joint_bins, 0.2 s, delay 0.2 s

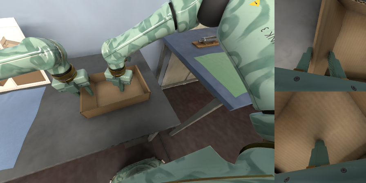R joints 131 9 -124 94 132 -71 122, 535 -31 15, 0 0 -100, -49 -87 0, 0. L joints 113 38 -94 108 124 -100 102, 529 136 45, 0 -7 -100, 3 -100 7, 37. Torso joints 139. Base. Head -17 54. Camera 232 -22 399, 56 -17 -81, -29 -96 0

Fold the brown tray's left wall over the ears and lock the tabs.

128 128 128 128 128 128 128 0 128 128 128 128 129 127 127 84 128 128 128 128 128 128
